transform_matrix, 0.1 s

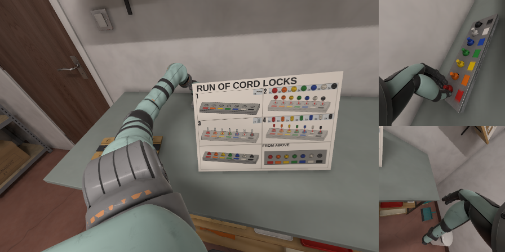R 429 -185 278, -1 0 -100, 100 0 -1, 81, tips 13 -10 103, 18 89 104, 3 90 105. L 421 719 44, 0 0 -100, -92 -38 0, 12, tips 12 -27 105, 20 -52 105, 6 -51 105. Base. Head 62 39. Camera 107 77 517, 26 68 -68, 88 -46 -13
right matrix: 0.001 1.000 -0.009 0.429 1.000 -0.001 -0.005 -0.185 -0.005 -0.009 -1.000 0.278; gripper: 0.081; thumb: 0.013 -0.010 0.103; index: 0.018 0.089 0.104; middle: 0.003 0.090 0.105
left matrix: 0.383 -0.924 -0.001 0.421 -0.924 -0.383 0.000 0.719 -0.001 0.001 -1.000 0.044; gripper: 0.012; thumb: 0.012 -0.027 0.105; index: 0.020 -0.052 0.105; middle: 0.006 -0.051 0.105
base: 0.000 0.000 0.000
head: 1.091 0.688

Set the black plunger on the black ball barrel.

right matrix: 0.001 1.000 -0.009 0.429 1.000 -0.001 -0.004 -0.185 -0.004 -0.009 -1.000 0.278
left matrix: 0.383 -0.924 -0.001 0.421 -0.924 -0.383 0.000 0.719 -0.001 0.001 -1.000 0.053; middle: 0.006 -0.052 0.105
head: 1.089 0.687
